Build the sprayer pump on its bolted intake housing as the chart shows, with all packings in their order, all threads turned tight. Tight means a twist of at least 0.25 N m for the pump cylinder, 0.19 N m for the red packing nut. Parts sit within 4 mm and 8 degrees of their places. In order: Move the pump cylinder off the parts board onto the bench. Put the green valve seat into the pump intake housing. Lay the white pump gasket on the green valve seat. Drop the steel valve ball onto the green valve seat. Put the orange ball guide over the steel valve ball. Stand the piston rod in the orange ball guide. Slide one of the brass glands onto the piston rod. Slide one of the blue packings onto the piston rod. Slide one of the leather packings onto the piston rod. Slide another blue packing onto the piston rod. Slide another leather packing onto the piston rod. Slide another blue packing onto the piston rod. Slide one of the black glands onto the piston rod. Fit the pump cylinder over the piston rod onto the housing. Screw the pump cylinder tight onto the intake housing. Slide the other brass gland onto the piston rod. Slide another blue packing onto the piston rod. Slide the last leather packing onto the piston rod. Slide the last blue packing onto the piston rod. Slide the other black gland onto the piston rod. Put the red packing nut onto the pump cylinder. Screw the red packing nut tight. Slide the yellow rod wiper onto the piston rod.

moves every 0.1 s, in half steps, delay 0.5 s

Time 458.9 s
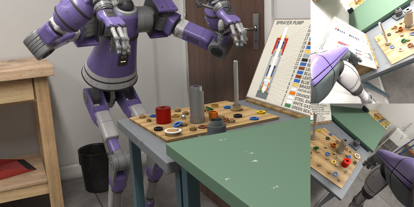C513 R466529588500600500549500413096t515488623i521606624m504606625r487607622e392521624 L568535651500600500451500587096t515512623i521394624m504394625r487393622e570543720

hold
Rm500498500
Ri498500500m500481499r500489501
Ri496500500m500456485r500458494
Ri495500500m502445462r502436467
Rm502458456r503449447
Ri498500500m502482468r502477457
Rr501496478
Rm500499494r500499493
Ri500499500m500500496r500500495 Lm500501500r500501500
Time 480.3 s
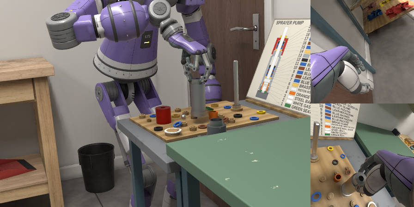C513 R529547550500600500583500444027t515530624i524573625m506571625r490541558e432509561 L566671677500600500439500579034t515478624i521428625m504429626r488428622e551551717

R574506449m501487495r500501499e576498500
R571514452e575500504
R569514454498502499500e574496507
R555520464
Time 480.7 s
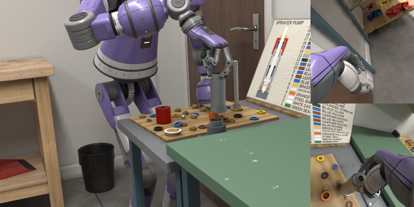C513 R542545540500600501583501443027t516530624i524573625m505571625r490542556e448509558 L566671677500600500439500579034t515478624i521428625m504429626r488428622e551551717

R539526474
R519530485
R507530494
R500524500
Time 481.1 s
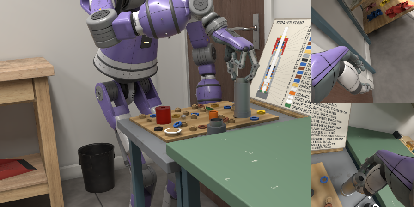C513 R557548530500600501582501443027t516530624i524573625m506571625r490543556e464509559 L566671677500600500439500579034t515478624i521428625m504429626r488428622e551551716

R500516500
R500508500
R499504502
R499500502
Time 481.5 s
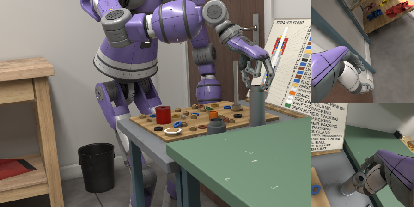C513 R563556526500600500582500443027t516530624i524573625m506571625r490543556e470510561 L566671677500600500439500579034t515478624i521428625m504429626r488428622e551551716

R500500500
hold
hold
hold
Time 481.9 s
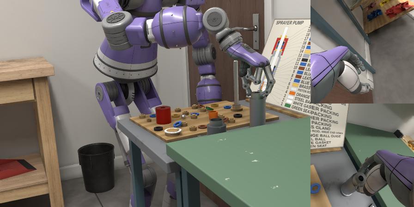C513 R563558526500600500582500443027t515530624i524573625m506571625r490543556e470512561 L566671677500600500439500579034t515478624i521428625m504429626r488428622e551551716

R500504502t502515495i499492498m500493498
R500506502t500501500i500500501m500499500
Rt500499500i500501500m500501500
Rt500499500i500502500m500502500
Rt500499500i500502500m500502500
